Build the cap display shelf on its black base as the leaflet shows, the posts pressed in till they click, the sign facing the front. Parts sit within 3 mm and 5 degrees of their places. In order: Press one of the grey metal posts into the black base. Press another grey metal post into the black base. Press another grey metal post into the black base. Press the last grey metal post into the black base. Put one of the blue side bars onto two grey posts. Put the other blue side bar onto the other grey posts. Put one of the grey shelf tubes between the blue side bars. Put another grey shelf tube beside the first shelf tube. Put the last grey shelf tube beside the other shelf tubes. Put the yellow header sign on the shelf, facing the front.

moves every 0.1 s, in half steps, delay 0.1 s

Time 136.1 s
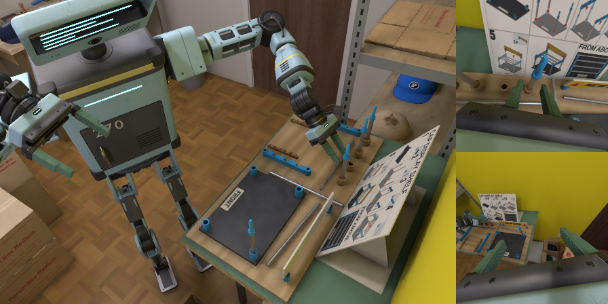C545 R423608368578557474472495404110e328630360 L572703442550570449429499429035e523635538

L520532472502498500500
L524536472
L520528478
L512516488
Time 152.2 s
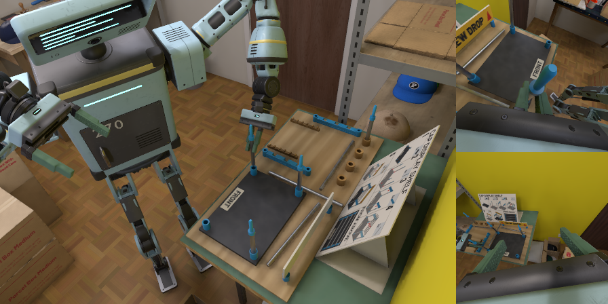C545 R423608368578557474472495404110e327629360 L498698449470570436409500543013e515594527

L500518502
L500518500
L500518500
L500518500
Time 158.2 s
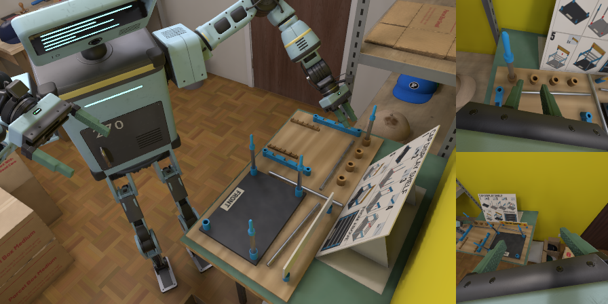C545 R423608368578557474472495404110e328630360 L592702482551570450431499428035e517609539

L562500520500476498500
L538500512500486498500
L516500506
hold
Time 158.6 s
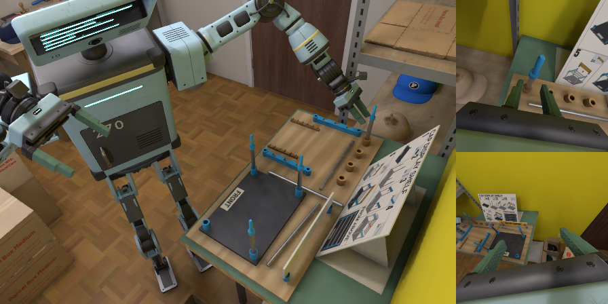C545 R423608368578557474472495404110e328630360 L604703485558570458442499418035e521612534

L502498500
hold
hold
L502502498
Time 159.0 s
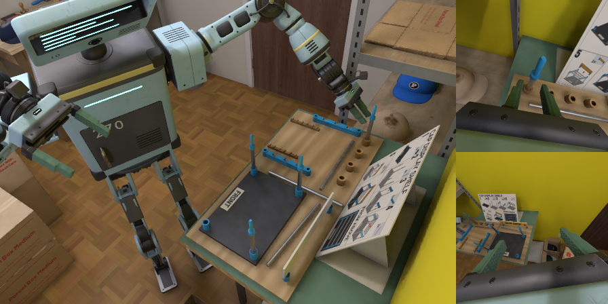C545 R423608368578557474472495404110e328630360 L604703486558570458442499418035e521612533

L512514492
L524526484502500500500
L528534482
L528534482
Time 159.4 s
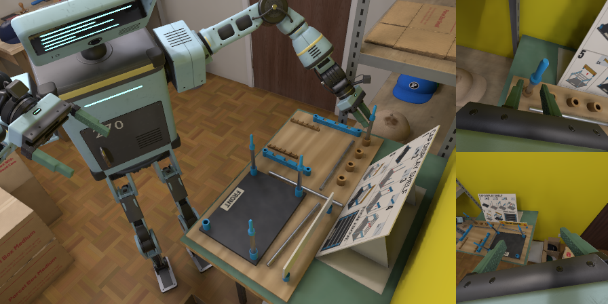C545 R423608368578557474472495404110e328630360 L607706483558570459442500418035e523614529

L522524488
L512512494
L504504496
hold
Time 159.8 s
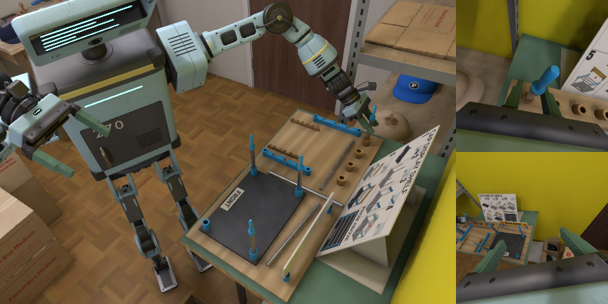C545 R423608368578557474472495404110e328630360 L611711481558570459442500418035e527619523

hold
L500500500500500500465
hold
hold
hold
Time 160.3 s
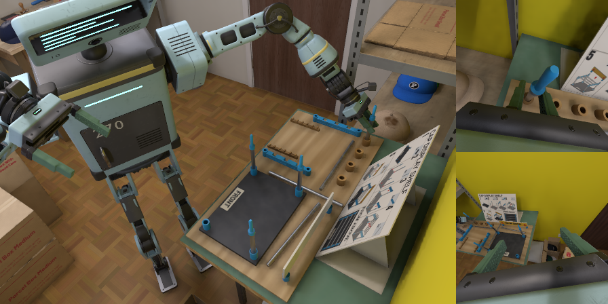C545 R423608368578557474472495404110e328630360 L611711481558570459442500418019e527620523

hold
hold
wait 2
Le500504506
hold
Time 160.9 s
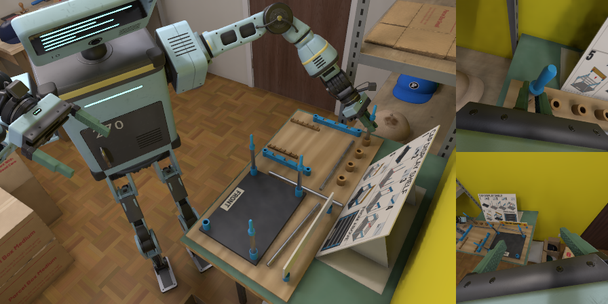C545 R423608368578557474472495404110e328630360 L611711481558570459442500418013e527620523

L500484500e498492504
L500456500e492462494
L490434498
L466434500
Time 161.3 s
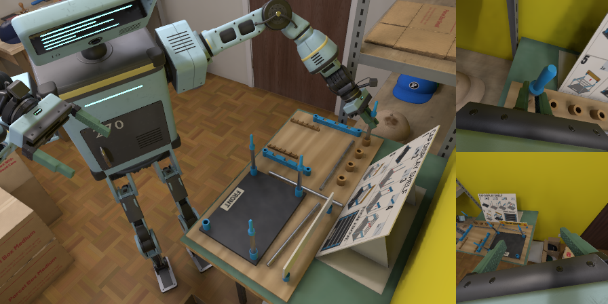C545 R423608368578557474472495404110e328630360 L611705480558570458442499418013e526617524

L452446502
L450468502
L454492500
L456502496500500502500
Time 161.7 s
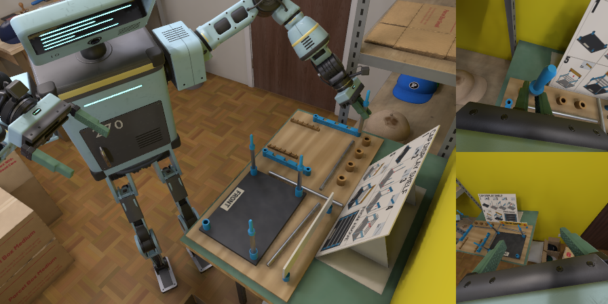C545 R423608368578557474472495404110e327630360 L601695481558570459443500418013e520607532

L456500496
L450498496
L434498488
L420496482
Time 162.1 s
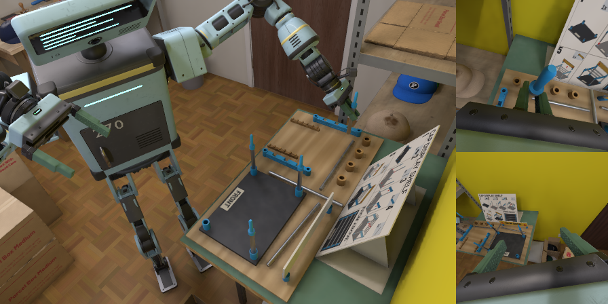C545 R423608368578557474472495404110e327630360 L591695480558570459443500418013e515611545

L412494470
L410494454
L412496440
L416496430
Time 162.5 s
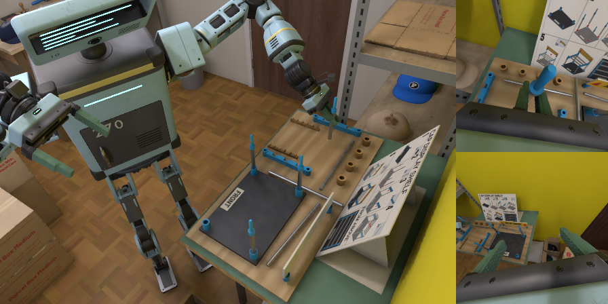C545 R423608368578557474472495404110e327630360 L572694473559570459443500418013e510614553

L418494428
L418492428
L418494428
L418494428
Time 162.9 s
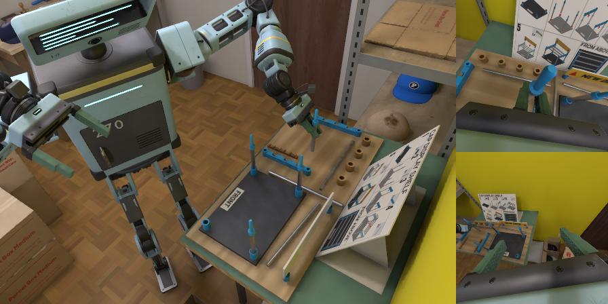C545 R423608368578557474472495404110e328629360 L554692458558570459443500418013e514621551

L418494426
L420496426
L422498424
L426500420
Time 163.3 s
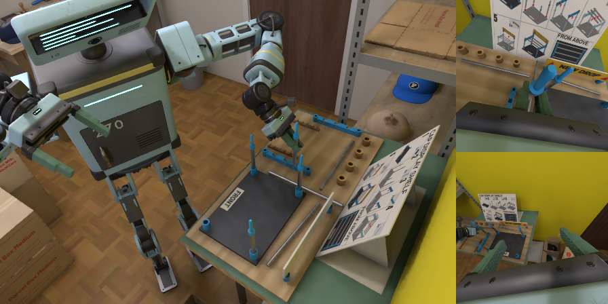C545 R423608368578557474472495404110e327629360 L536691442558570459443500418013e523635539

L424500420
L420500426
L414498434
L408498442
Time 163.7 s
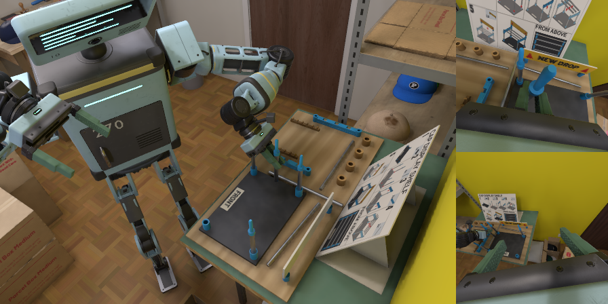C545 R423608368578557474472495404110e328629360 L519691425558570459443499418013e528656516

L404498450e483546378
L402496456e483512378
L406496462e481490382
L414498466e483460386
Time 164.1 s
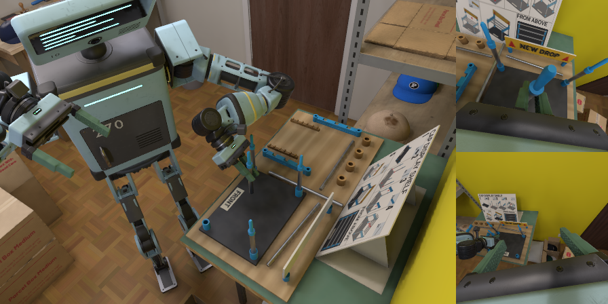C545 R423608368578557474472495404110e327629360 L499691415558570459443499418013e525666490

L418500466e483430386
L416498458e469418380
L410500450e449428378
L408506448e433446388
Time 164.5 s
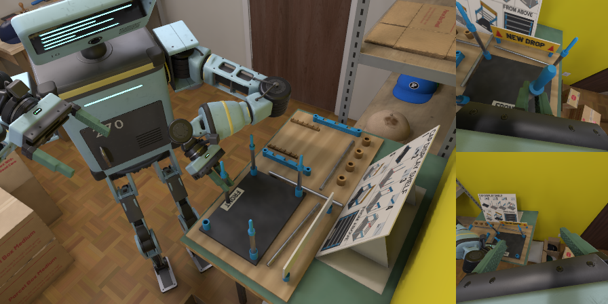C545 R423608368578557474472495404110e327629360 L480691406558570459443499418013e519654464

L414512452e430454404
L440522466e446466436
L468532482e468484466
L488520494e488494486
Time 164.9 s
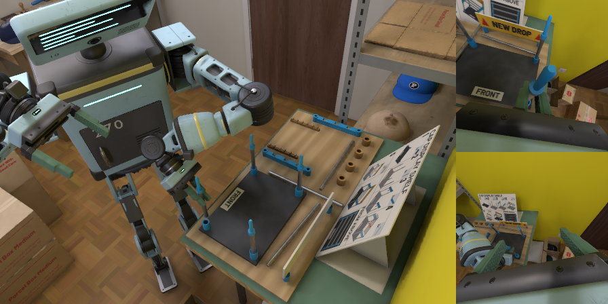C545 R423608367578557474472495404110e327629360 L464694397558570460443499418013e506644443

hold
L500500500
hold
hold
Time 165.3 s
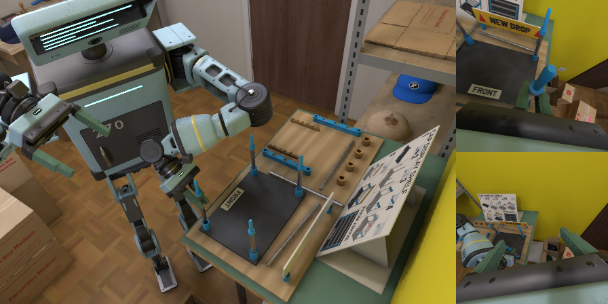C545 R423608368578557474472495404110e328630360 L464696397558571459443499418013e504643441

L500502500
L500508502498502498500e498496498
L498516502e494494494
L498518502e494492494
L500518500e494492494
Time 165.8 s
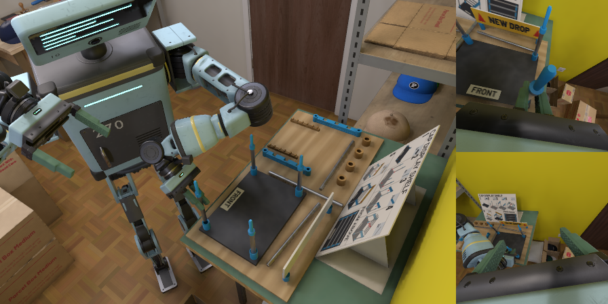C545 R423608368578557474472495404110e328630360 L463698397558570458442499418013e503642441

L500516500e494492494
L500518500e494492494
L500518500e492492494
L500520500500500500500e492494494
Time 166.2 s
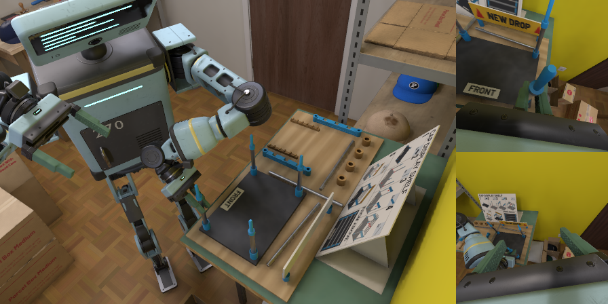C545 R423608368578557474472495404110e328630360 L463702397558570458442499418013e502641439

L500522500e492496494
L500522500e492496494
L500520500e492494494
L500518500e492496492
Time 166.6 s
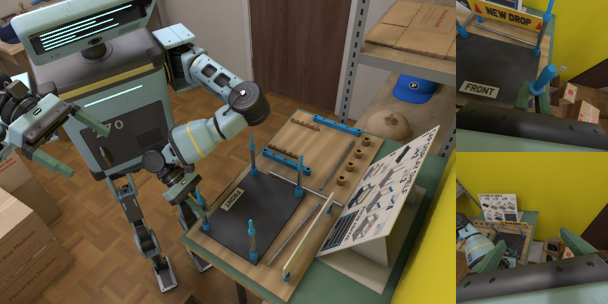C545 R423608368578557474472495404110e327629360 L463706397558570458442499418013e501640438

L502518500e494502494
L502524500e498510498
L502524500
L500526500
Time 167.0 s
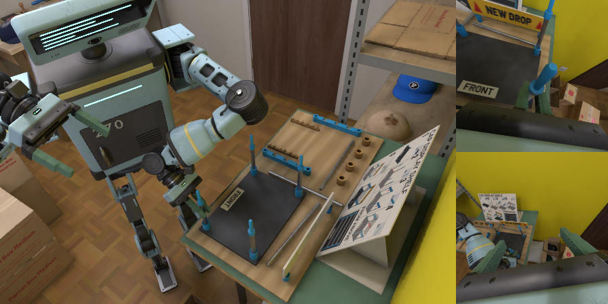C545 R423608368578557474472495404110e328630360 L463707397559569458443499418013e499638437

hold
hold
hold
L502510500
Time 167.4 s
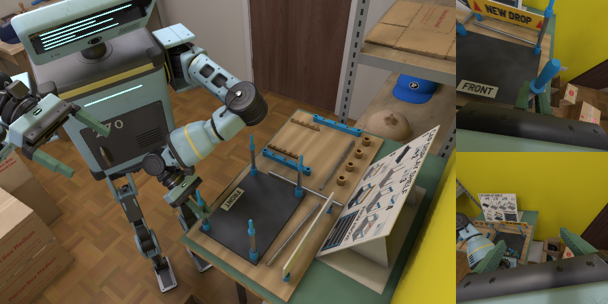C545 R423608368578557474472495404110e327630360 L463708397559569458443499418013e499639437

L502504500
L500498500
L500494500
hold
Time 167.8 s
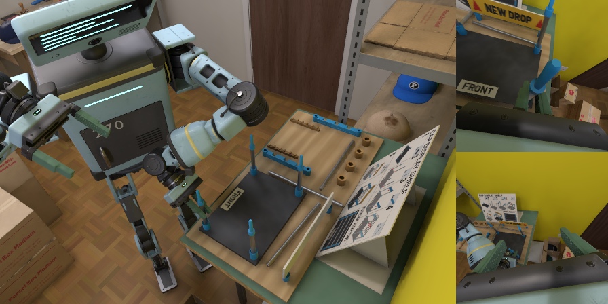C545 R423608368578557474472495404110e328630360 L463709397558570458442499418013e499639437

hold
hold
hold
L500500500
hold
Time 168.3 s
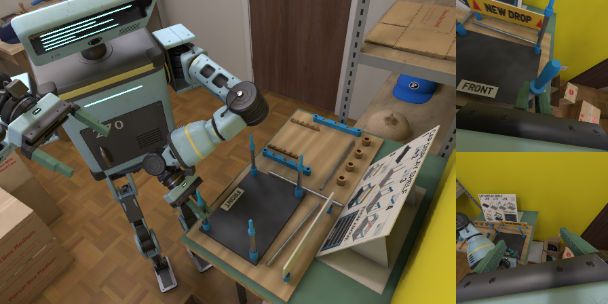C545 R423608368578557474472495404110e328629360 L463709397558570458442499418013e499639437

hold
hold
hold
hold
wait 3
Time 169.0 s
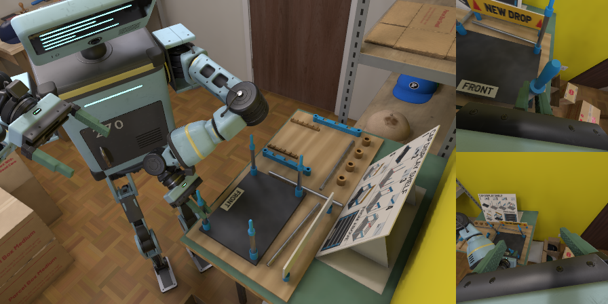C545 R423608368578557474472495404110e328629360 L463709397558570458442499418013e499639437

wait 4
L500500500500500500519
hold
hold
hold
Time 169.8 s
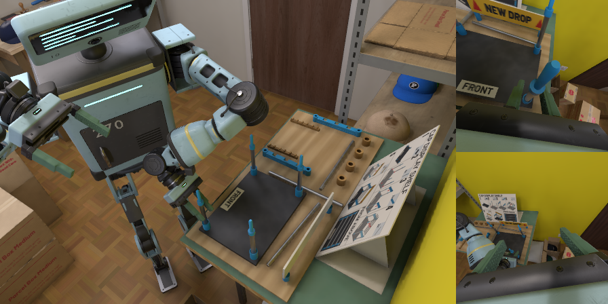C545 R423608368578557474472495404110e328629360 L463708397558570458442499418032e499639437

L490498508
L470492522
L464486540e474482480
L486480560e490468492
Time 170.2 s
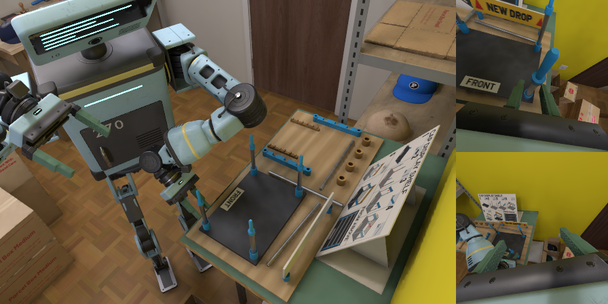C545 R423608368578557474472495404110e328630360 L459707400558570458442499418032e498639436

L518470568502500502500e524466520
L548456564504500506500e560460552
L564438544506500508500e578442576
L570430514510500512500e580434596
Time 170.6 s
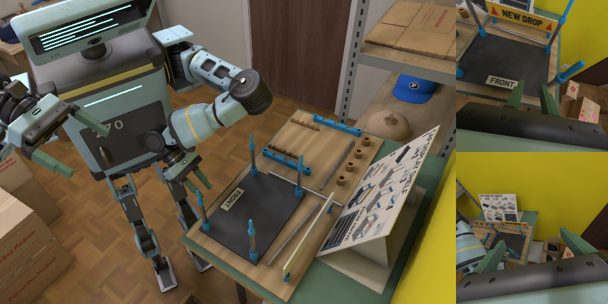C545 R423608368578557474472495404110e327629360 L465699414556572459442499419032e502632440

L572426498510500514500e575436610
L576426500510500512500
L580434514510500512500
L586448528510500512500
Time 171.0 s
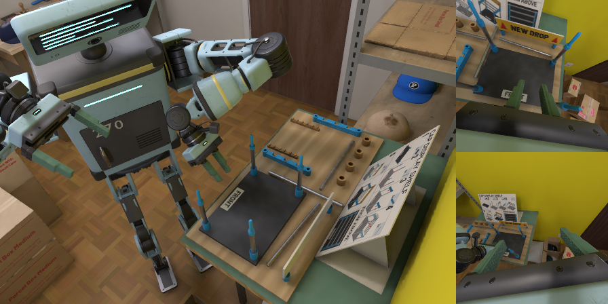C545 R423608368578557474472495404110e327630360 L481683415549580464442499419032e519618463

L590464542510502514500
L588484554510502514500
L584508564510500514500
L576530570510500514500
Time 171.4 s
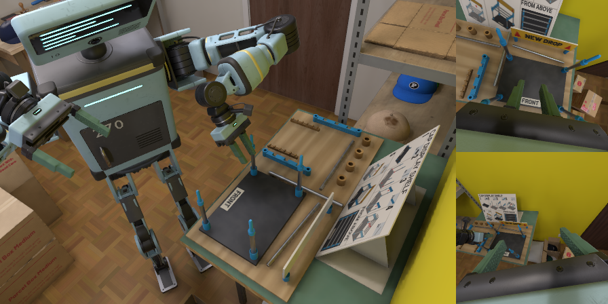C545 R423608368578557474472495404110e327630360 L500677425540587470441499419032e529620494

L568548570510502514500
L562562566510502512500
L564568556512500512500
L570570544512500514500
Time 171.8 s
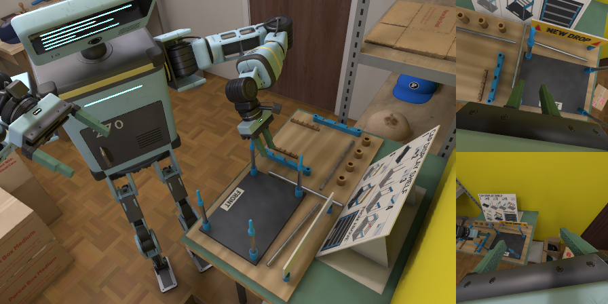C545 R423608368578557474472495404110e327630360 L514689439530592476440499420032e529631520

L570572540510502514500
L558576550508502512500
L542576566508500508500
L524572576506500506500
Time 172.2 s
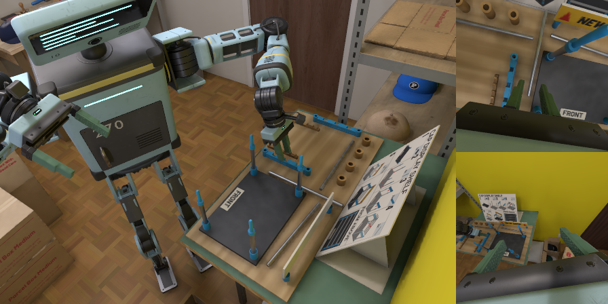C545 R423608368578557474472495404110e327630360 L528705450521596483439499420032e526638533

L510566572504500504500
L506550556502500504500
L504532536e482510528
L502514516e490508514
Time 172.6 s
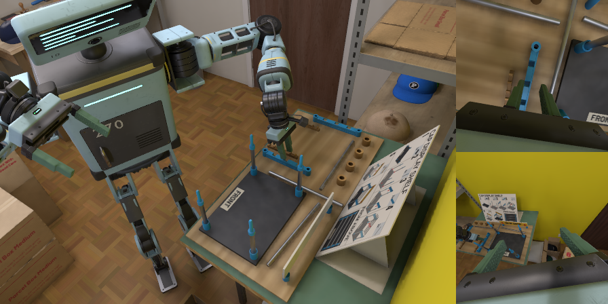C545 R423608368578557474472495404110e327630360 L531717463517597486439499421032e520641544

Le496504504
hold
hold
hold
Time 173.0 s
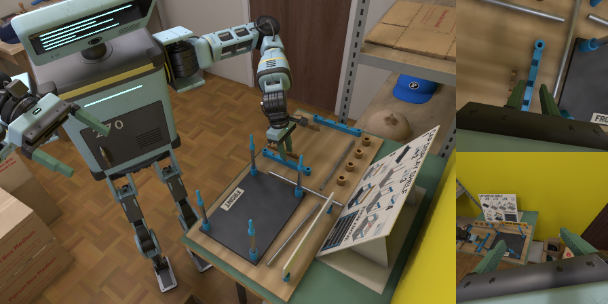C545 R423608368578557474472495404110e328629360 L531718464517597486439499420032e519642546

hold
hold
L500518500502500500500
L502538500
L502548498
